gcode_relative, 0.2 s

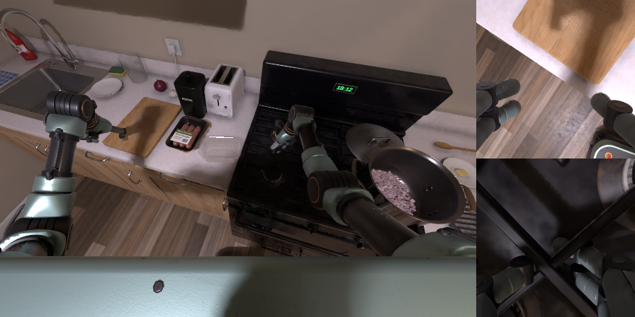R 628 -182 934, 3 20 -98, 53 -83 -15, 3, tips 0 -16 143, 12 5 145, -12 2 143. L 563 487 1108, 32 26 -91, 24 -95 -19, 66, tips 0 42 142, 12 -40 142, -12 -41 143. Base. Head 0 57. Camera 130 2 1640, 54 0 -84, 0 -100 0

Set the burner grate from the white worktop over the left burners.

T1 G91 G1 X-1.3 Y-2.4 Z-2.6 A0.0 B0.0 C0.0 S0.0
T2 G91 G1 X-0.4 Y0.0 Z0.2 A0.0 B0.0 C0.0 S66.0
